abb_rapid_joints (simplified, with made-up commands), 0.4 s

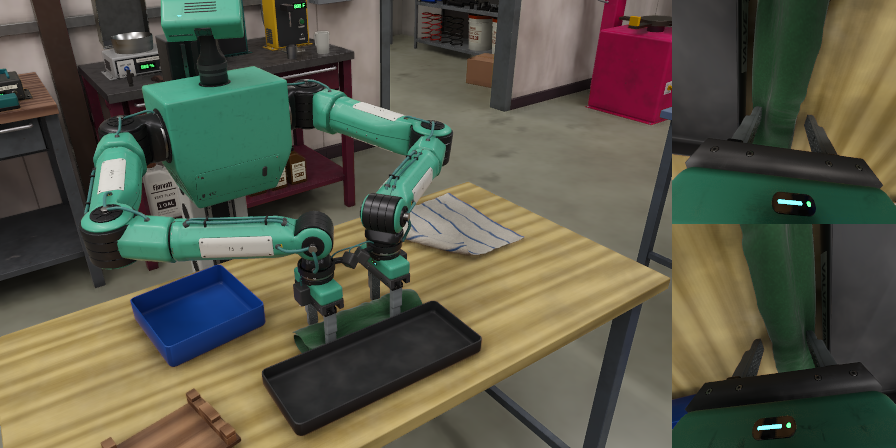R joints 85 21 -87 79 84 -89 -30, 670 -69 20, 1 1 -100, 100 -3 1, 64. L joints 85 21 -87 78 84 -90 -36, 676 80 21, 1 0 -100, -100 4 -1, 64. Torso joints 508. Base. Camera 1462 -489 736, -76 44 -48, 53 85 -4
T_ROB_R: MoveAbsJ [84.5,20.7,-86.9,78.7,84.1,-89.4,-30.4], v10, fine, tool0;
T_ROB_R: g_MoveTo 63.5;
T_ROB_L: MoveAbsJ [84.7,21.4,-86.9,78.0,84.2,-89.6,-35.7], v10, fine, tool0;
T_ROB_L: g_MoveTo 64.0;
Set_torso [507.7];
Set_base [0.0,0.0,0.0];

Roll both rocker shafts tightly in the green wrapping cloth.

T_ROB_R: MoveAbsJ [84.3,20.7,-87.0,78.6,84.0,-89.2,-30.5], v10, fine, tool0;
T_ROB_R: g_MoveTo 39.5;
T_ROB_L: MoveAbsJ [84.4,21.3,-87.0,77.7,84.3,-89.7,-36.0], v10, fine, tool0;
T_ROB_L: g_MoveTo 39.1;
Set_base [0.0,-0.1,0.0];
